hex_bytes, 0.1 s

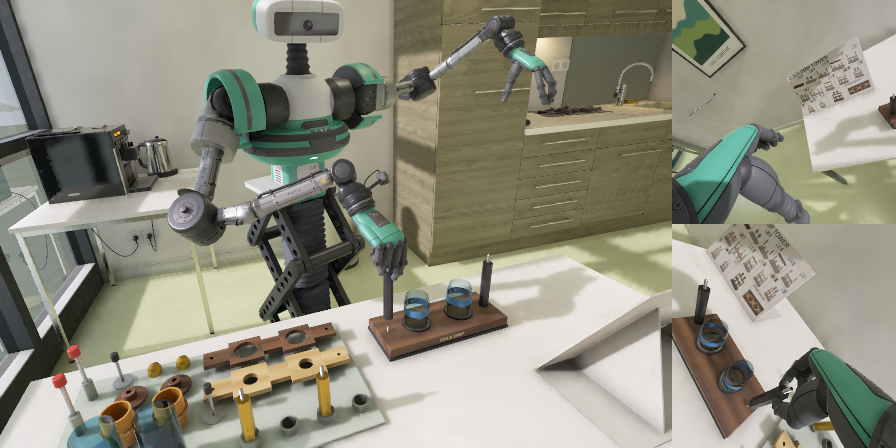R 87 392 676, -1 100 -3, 69 -1 -73, 7, tips 15 31 124, 16 63 125, 7 45 62, -10 43 56, -22 42 51. L 520 104 1096, 0 100 0, -61 0 79, 96, tips 15 12 123, 21 -106 124, 4 -106 125, -13 -107 122, -28 -104 102. Base. Camera 1309, -2 38 92, 100 5 0

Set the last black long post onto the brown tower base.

80280181F800800800FFF800800800800800800800800800800800800800800800800800800800800800000800800800800800800800800800800800800800800800800800800
